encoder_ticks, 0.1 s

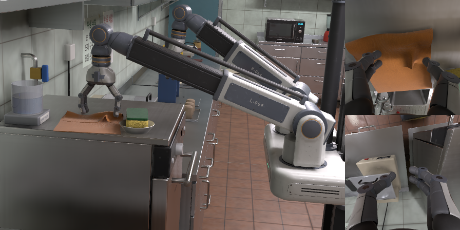R joints 12 122 119 1 -115 -97, 530 -265 1253, 12 -1 -99, 8 100 0, 28, tips 0 -23 146, 12 22 147, -12 22 147. L joints 1 110 272 0 -109 -8, 704 184 1203, 1 0 -100, -99 12 -1, 89, tips 0 53 146, 12 -52 147, -12 -53 147. Torso joints 704. Camera 293 1806 1632, 11 -96 -25, -99 -12 4
2183,3432,119,2062,743,949,28,0,-23,146,12,22,147,-12,22,147,2062,3298,272,2049,804,1955,89,0,53,146,12,-52,147,-12,-53,147,704

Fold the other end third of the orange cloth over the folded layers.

2183,3432,119,2062,743,949,28,0,-24,146,12,21,147,-12,22,147,2070,3295,272,2049,806,1946,82,0,54,146,12,-47,147,-12,-48,147,704
